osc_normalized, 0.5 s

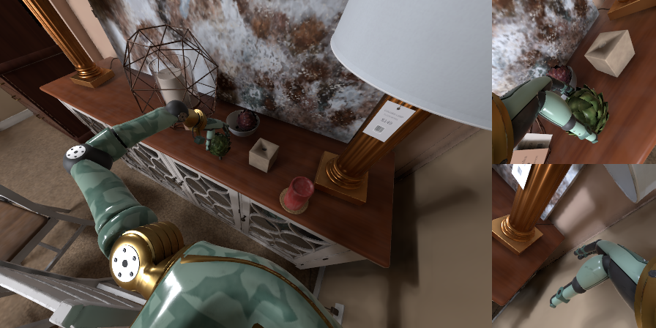R 407 -329 1213, 0 0 -100, 100 0 0, 81, tips 13 -10 103, 18 89 104, 3 90 105. L 430 327 1023, 0 0 -100, -97 26 0, 81, tips 13 9 104, 18 -87 105, 3 -87 105. Camera 117 36 1470, 50 28 -82, 49 -87 0

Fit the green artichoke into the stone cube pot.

[0.005, 0.002, -0.001, 0.000, 0.000, 0.000, -1.00, 0.000, 0.000, 0.000, 0.000, 0.000, 0.000, 0.000, 0.000, 0.000, 0.020, -0.017, 0.122, 0.000, 0.000, 0.000, -0.71, 0.000, 0.000, 0.000, -0.006, 0.005, 0.000, 0.000, 0.000, 0.000]
